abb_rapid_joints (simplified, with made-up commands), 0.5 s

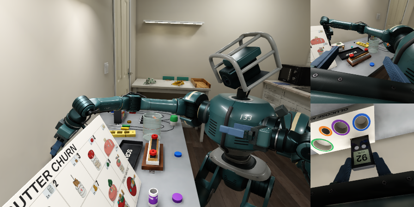R joints 96 43 -84 61 -121 87 -116, 647 -444 106, 35 -41 -84, 76 65 0, 51. L joints 36 35 -2 140 -68 67 -22, 284 69 250, 0 -100 -7, -98 2 -21, 110. Torso joints 301. Base. Camera 893 280 499, -71 -65 -28, -68 73 4
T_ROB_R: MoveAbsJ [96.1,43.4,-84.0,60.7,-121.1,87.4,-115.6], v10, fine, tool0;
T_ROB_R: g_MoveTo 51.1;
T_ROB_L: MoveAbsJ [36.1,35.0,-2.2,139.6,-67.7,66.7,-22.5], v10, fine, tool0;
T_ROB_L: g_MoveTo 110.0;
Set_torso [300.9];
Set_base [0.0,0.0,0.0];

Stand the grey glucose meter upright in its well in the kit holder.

T_ROB_R: MoveAbsJ [94.7,43.9,-84.2,61.6,-121.4,86.2,-114.6], v30, fine, tool0;
T_ROB_R: g_MoveTo 45.1;
Set_base [-0.2,-0.2,0.0];
